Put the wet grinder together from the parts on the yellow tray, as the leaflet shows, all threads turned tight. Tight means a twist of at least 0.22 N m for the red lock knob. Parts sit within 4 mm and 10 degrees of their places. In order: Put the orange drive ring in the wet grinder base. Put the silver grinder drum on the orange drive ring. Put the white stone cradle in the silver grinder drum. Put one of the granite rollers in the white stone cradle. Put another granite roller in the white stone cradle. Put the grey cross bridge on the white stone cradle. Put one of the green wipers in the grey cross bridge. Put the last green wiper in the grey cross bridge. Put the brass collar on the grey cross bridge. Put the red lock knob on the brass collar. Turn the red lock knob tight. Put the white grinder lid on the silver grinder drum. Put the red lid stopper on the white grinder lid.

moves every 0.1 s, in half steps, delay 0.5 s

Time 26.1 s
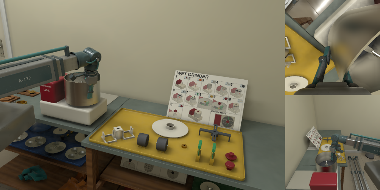C522 R434620545487597519447477581012e425567515

R500500500
hold
hold
R500488500
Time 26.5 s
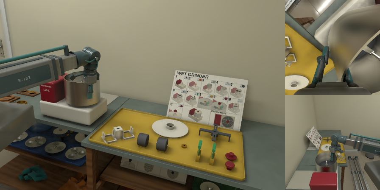C522 R434620545488598518446479582032e425566516

R500470500
R500438500
R500410500500500500516
R503382499500504500500
R506374495500512500500
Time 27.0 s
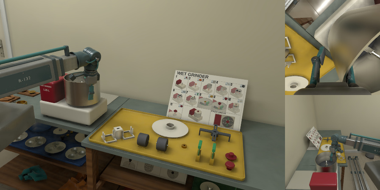C522 R434620545487597518446478581040e425567516

R516404488498534499500
R526448479496556499500
R534484473494572500500
R537498470494576500500
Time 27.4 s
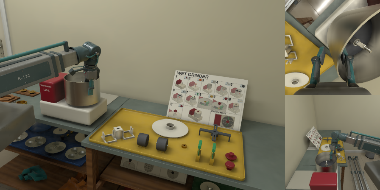C522 R434608545487597519447478581042e425555516

R537502470494578498500
R537502470494578498500
R537506470496578499500
R537510470496578501500
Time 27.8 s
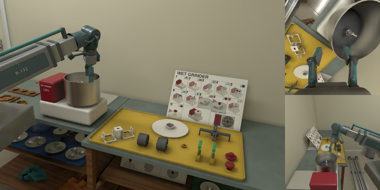C522 R437593542492598520466479592056e425544513

R537516470495578503500
R537520470495578503500
R536526471495578503500
R535530469495578503500
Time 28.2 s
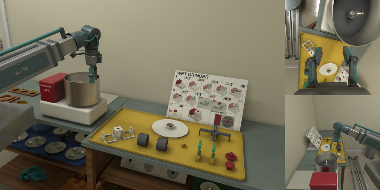C522 R442593538500598518507482598056e426545510

R535534469495578503500
R535534469494578505500
R534536471496578505500
R534534471498578506500
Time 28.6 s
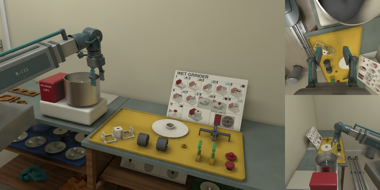C522 R449596532507599514551485584056e428546507

R535534469499578504500
R535534469499578504500
R535534469498578506500
R535536469500578506500
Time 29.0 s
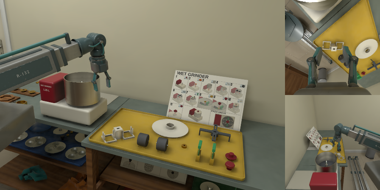C522 R456602526509599506588489546056e434552506

R534536471500578506500
R534536471501578504500
R534536471501578504500
R534538471503578503500
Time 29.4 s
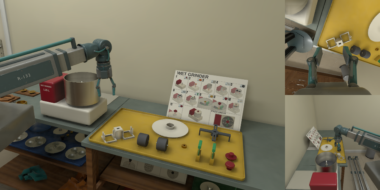C522 R462608521508600501600492500056e440557504

R534550471503578503500
R534566473503576503500
R528584477503564503500
R522592482504548501500
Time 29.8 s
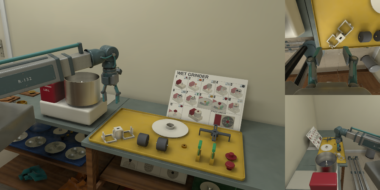C522 R468615516504600498589496454056e447562501

R512580489502528501500
R506556495
R501530498
hold
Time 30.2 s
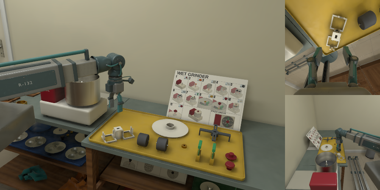C522 R474625510501600499558499419056e454571497

hold
hold
R500508500
R499518502
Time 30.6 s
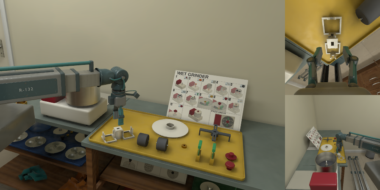C522 R477638509500600500544500410056e455580496

R499536502
R499548502
R500546500
R500536500
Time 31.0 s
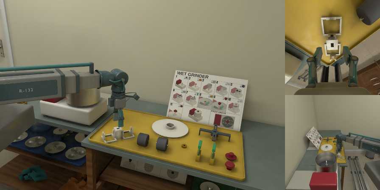C522 R476639508500600500544500410056e455581495

hold
R500508500
hold
R500500500500500500460
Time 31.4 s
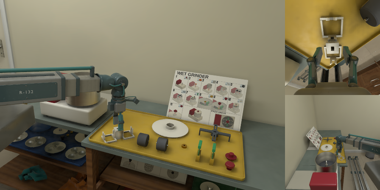C522 R476646509500600500544500410056e455587496

R500500500500500500460
R500500500500500500460
hold
R500500500500500500460
R500500500500500500464
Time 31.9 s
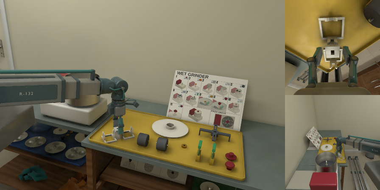C522 R476649509500600500544500410056e455589496

hold
hold
hold
hold
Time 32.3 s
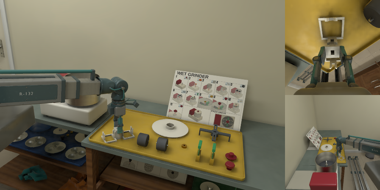C522 R476649509500600500544500410036e455589496

R500486500
R500468500
R497434503500496500500
R491404510500490500500
R478378523500474500500
R467364534500460500500
R454360546500446500500
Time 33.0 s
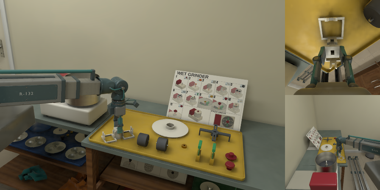C522 R476647509500600500544500410036e455587496

R445360554500436500500
R439366561500428500500
R436370564499424502500
R434382565499420502500
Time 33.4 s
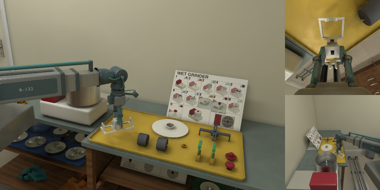C522 R474630511500600500552500415036e452571498

R433392567499418502500
R431408567500418500500
R432422569502418501500
R432438569501418503500
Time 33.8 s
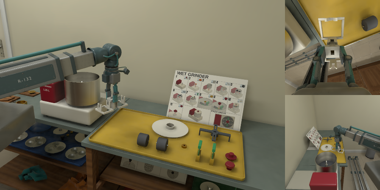C522 R465606520501600500581499441036e444551507

R432452569499420502500
R431468567499420502500
R431482567500420500500
R433490567502418501500
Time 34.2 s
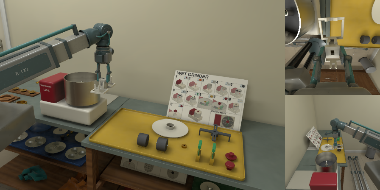C522 R455589531501600500598499480036e437540514

R433496567502418501500
R433500567500420500500
R434508565500422500500
R439538561500428500500
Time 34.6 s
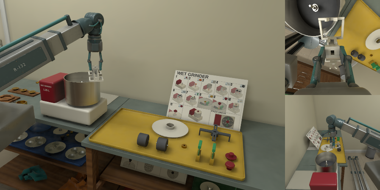C522 R441579544500600500594500535036e425531527

R449574551501438503500
R467604532501458503500
R483610516
R495590503500494500500
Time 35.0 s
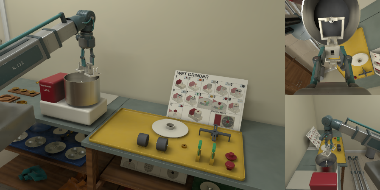C522 R431578555500600500570500572036e418530535

R500562500
R500532500
hold
hold
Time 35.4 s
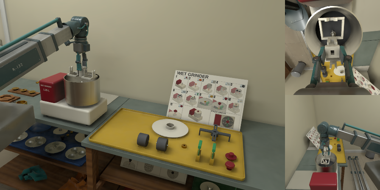C522 R421592564500600500536500593036e410544543

hold
R500506500
R500516500503500499500
R502528501
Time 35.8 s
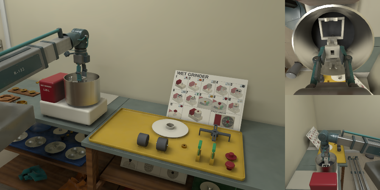C522 R421603565500600500535500594036e410551543

R500534500
R500536500
R500536500
R500538500
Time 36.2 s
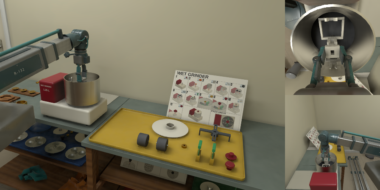C522 R420603565500600500535500594036e410551543

R501542498
R500538500
R500528500
R500516500
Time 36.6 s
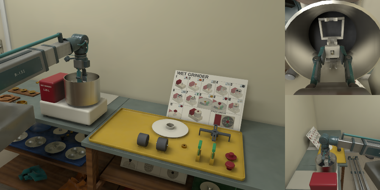C522 R421610565500600501535499594036e409557542

hold
hold
R500502500500500500520
hold
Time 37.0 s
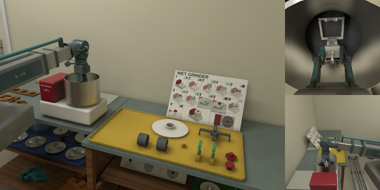C522 R421617565500600501535499594036e409563542

hold
R500500500
hold
hold
hold
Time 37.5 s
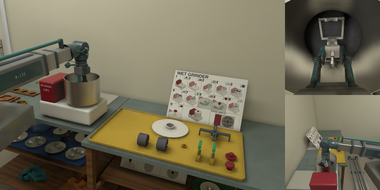C522 R421618565500600501535499594036e409564542

hold
R500486500
R500470500
R500440500
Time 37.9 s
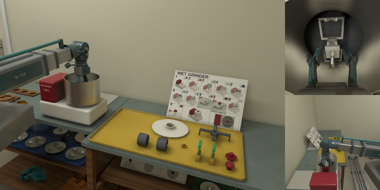C522 R421618565500600501535499594056e409564542

R503412497500500500519
R517390486497500501500
R539388470
R570420444496500501500
R598460421496500501500
R615496408495500503500
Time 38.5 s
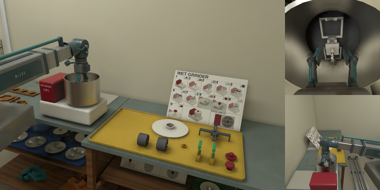C522 R421611565501600501535499594056e409556542

R620516403495500503500
R618526405495500503500
R618534405494500500500
R617538407494500500500
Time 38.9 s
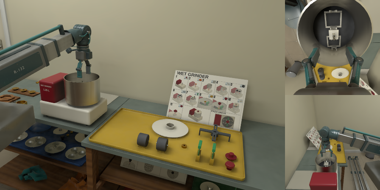C522 R428594558500600500535500594075e418543536

R617544407494498500500
R615546408494500500500
R615548408494500500500
R614550410
